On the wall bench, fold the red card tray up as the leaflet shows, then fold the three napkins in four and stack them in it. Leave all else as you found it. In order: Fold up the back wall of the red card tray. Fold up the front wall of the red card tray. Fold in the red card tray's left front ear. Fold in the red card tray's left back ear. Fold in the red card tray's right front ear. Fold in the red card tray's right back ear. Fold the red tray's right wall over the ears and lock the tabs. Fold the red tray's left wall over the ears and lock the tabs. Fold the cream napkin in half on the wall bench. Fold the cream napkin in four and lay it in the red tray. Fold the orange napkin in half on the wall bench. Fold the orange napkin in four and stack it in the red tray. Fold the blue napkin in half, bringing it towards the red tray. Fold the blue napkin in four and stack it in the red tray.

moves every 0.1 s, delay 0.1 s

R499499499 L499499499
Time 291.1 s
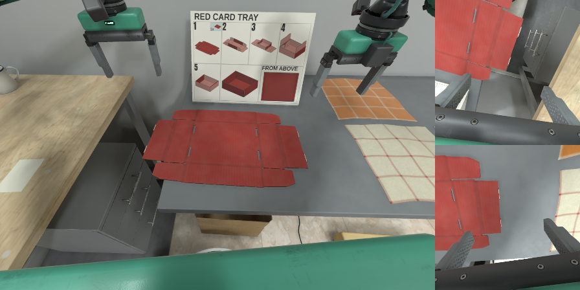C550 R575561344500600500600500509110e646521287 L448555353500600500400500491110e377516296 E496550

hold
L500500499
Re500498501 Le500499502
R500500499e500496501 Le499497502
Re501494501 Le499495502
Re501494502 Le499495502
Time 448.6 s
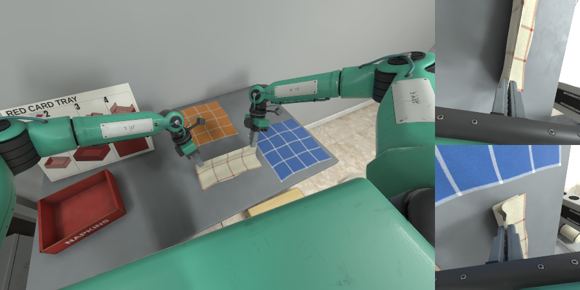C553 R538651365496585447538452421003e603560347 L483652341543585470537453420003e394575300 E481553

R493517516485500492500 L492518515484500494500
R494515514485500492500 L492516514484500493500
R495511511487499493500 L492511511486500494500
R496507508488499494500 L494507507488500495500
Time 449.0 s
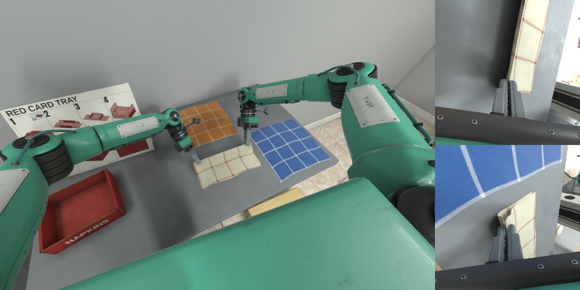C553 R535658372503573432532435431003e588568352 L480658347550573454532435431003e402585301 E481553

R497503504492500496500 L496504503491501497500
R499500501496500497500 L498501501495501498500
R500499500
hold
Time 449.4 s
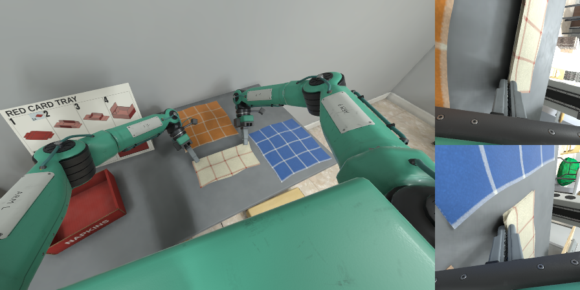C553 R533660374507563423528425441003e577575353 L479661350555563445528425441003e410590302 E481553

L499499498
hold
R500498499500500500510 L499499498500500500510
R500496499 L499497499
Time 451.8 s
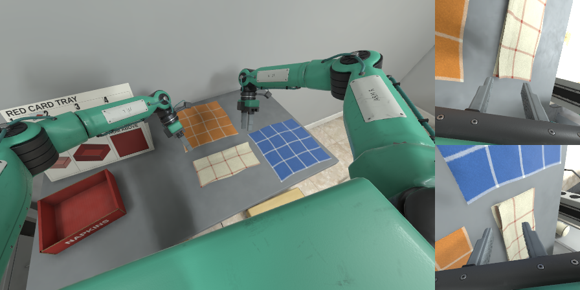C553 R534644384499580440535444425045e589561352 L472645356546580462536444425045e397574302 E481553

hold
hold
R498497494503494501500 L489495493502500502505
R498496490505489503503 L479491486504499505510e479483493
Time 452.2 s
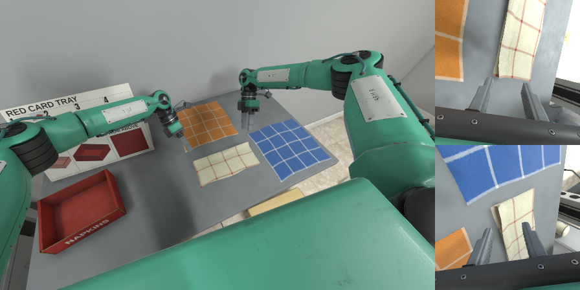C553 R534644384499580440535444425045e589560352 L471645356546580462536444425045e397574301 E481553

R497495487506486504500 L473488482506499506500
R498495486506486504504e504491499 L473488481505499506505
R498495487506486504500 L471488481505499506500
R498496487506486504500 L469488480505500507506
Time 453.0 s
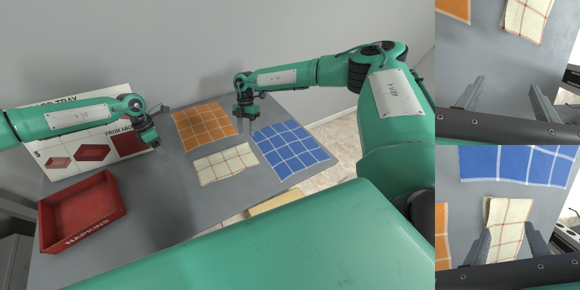C553 R532642373511590457570462439053e597553350 L446636339531592476546463420070e370556283 E481553

R496496484505487504500 L459492472505499506500
R496497483505487503503 L458493472504500507505
R495498483506486503500 L458496472504500507500e478488468
R494499482506486504500e502494499 L458499473505499506506e478489464
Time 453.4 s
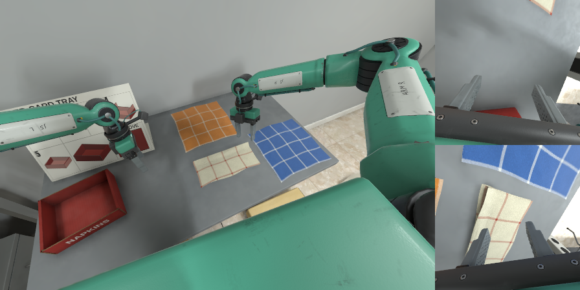C553 R531641367514593467582471451056e600551349 L429633328522596483550473418080e358550269 E481553

R494500482506486504500 L460503474505499506500
R494500482506486504503 L462505476504499507505
R494502481505486504500 L465508478504499507500
R493503482505487504500 L468510480505500507504
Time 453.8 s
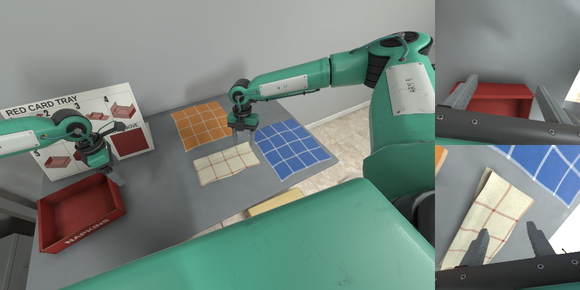C553 R528641360514597479592479467059e602549348 L413634318514599490553484417091e351548253 E481553

R493504483505487504500 L471511481505500506500
R493505483506486504503 L472512483504499506506
R493505483506486504500 L474512484505499507500e493501479
R493505483506486504500 L477514486505499506500
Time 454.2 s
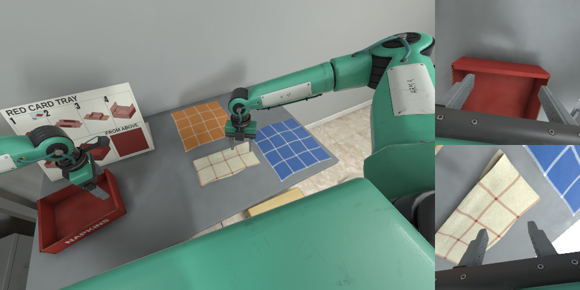C553 R525643353512599489598487485062e602549348 L401639310505600496555494417101e346549242 E481553

R493506485505486504500 L487522492503499504500
R493506485505486504503 L497532497
R493506486506486504500 L505534502
R494506487506487504500 L509529504
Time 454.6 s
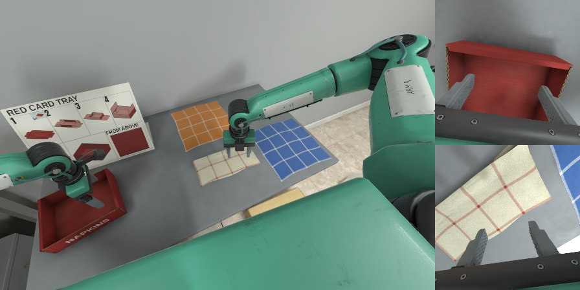C553 R523645348508600498600492502065e602550348 L396648308500600500556500417101e346552241 E481553

R494506487506487504500 L511517506
R494505487506486504503e497501502 L514506507e506502520
R494505488506486504500 L515500507500501500500
R494505489505486504500 L515499505
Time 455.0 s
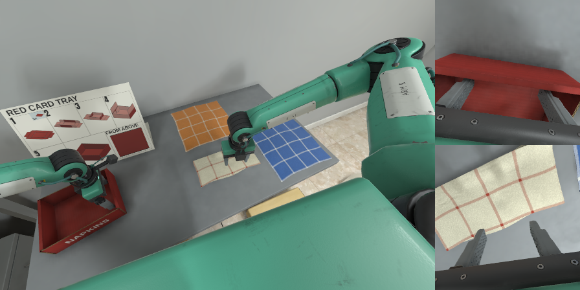C553 R519648342501600509597497524068e600552349 L401657311500600500556500417101e349556250 E481553

R494505489505486504500 L516499504500501500500
R495504490505487504500 L517499504500502500500
R497502493504492503500 L519499505
R499501497502497501503 L523499506501502500500
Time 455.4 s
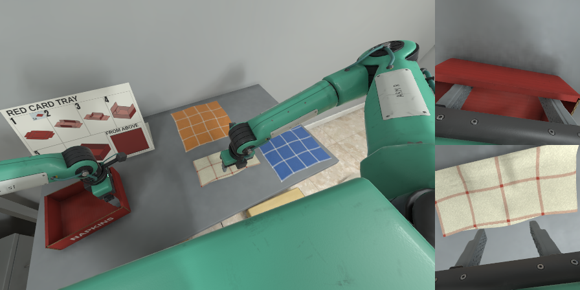C553 R517651338493599515591500542068e601554349 L407657313500600500554500416101e351557256 E481553

R500500499500500500500 L528499507501503500500
L531499508500504500500e515500528
L534499509500504500500
R501499499500500500503 L537499510500504500500
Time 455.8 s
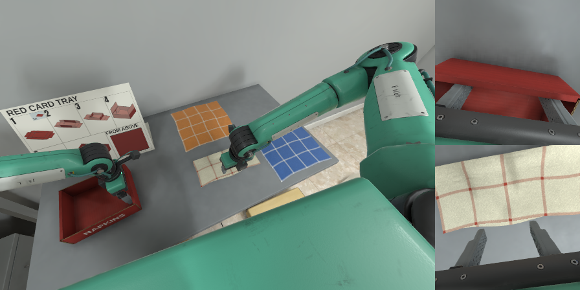C553 R517651338493599516590500543071e600554349 L419657317500600500550500413101e357557267 E481553

L537499510500503499500
L537499510500503499500
L535499509500504500500
L532499508500504500500e524502527
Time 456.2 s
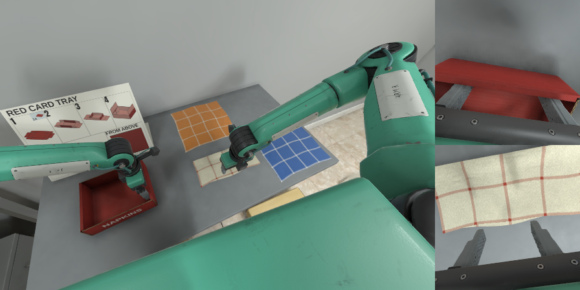C553 R517651338493599515590500543071e600554349 L434657322500600500546500411101e365560279 E481553

L528499508
L525499507501501500500
L520499506
L516499505
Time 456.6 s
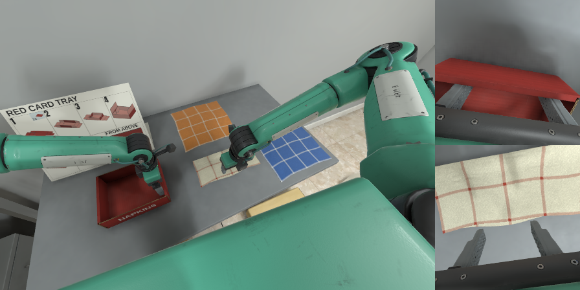C553 R517651338493599515590500543071e600554348 L445657325499600500543500410101e373561287 E481553

L513499504
L510500503
hold
hold
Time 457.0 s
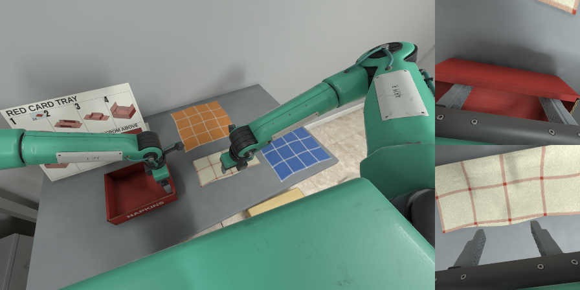C553 R517651338493599515590500543071e600554348 L450657327500600500543500410101e376561289 E481553

hold
L500499499
hold
R500499500
R500500501 L500499500
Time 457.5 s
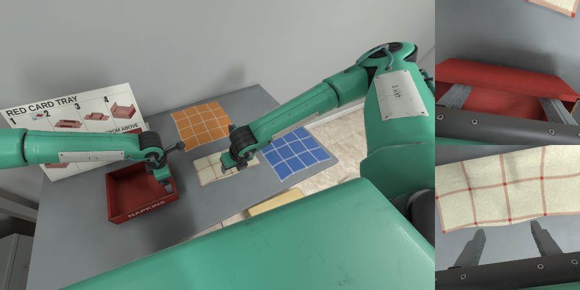C553 R517651338493599515590500543071e600554348 L450657327500600500543500410101e376562290 E481553

hold
hold
hold
L497490497
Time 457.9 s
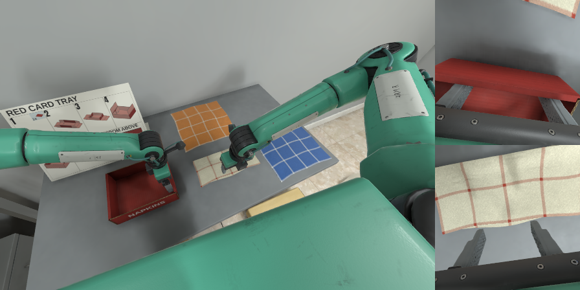C553 R517651338493599515590500543071e600554348 L450657328500600500543500410101e376562290 E481553

L494480496
L494469497
L498464499500499500497
L505472505499493500500e502484502
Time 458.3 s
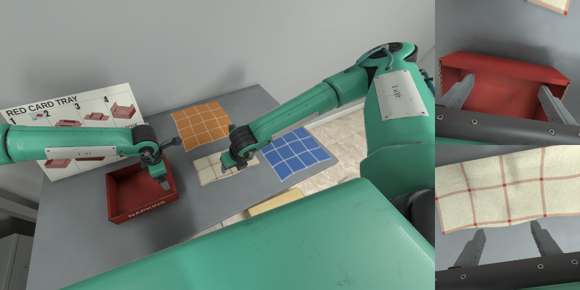C553 R517651338493599515590500543071e600554348 L449648327500600501543501410101e374557288 E481553

L511485512498486500500e511493510
L514492516497483501500e516500514
L515492517497482501495e518500515
L516493517498482501500e519500515
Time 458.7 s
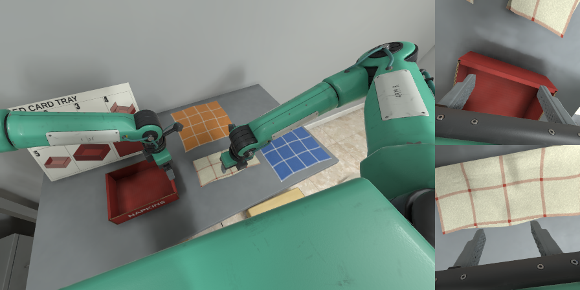C553 R517650338493599515590500543071e600554348 L454640333499600497562498422093e379552292 E481553

L516492518498482501500
L518494519498483501500
L520495521498482500495
L522496522499482500500
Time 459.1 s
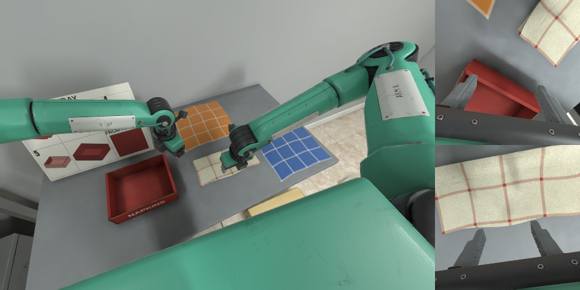C553 R517651338493599516590500543071e600554348 L460638341499600494578497438087e385553297 E481553

L523499523499482501500
L526501523498483501500
L527503523498483501495
L528505521498482501500
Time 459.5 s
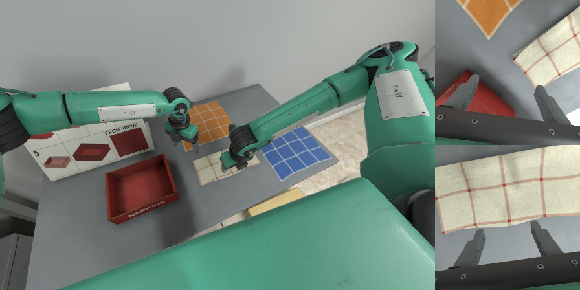C553 R517651338493599515590500543071e600554348 L472638352500600490593496463083e400556305 E481553

L529507519499482501497
L529509516499482500500
L528510513499483500500
L527511509498483501500
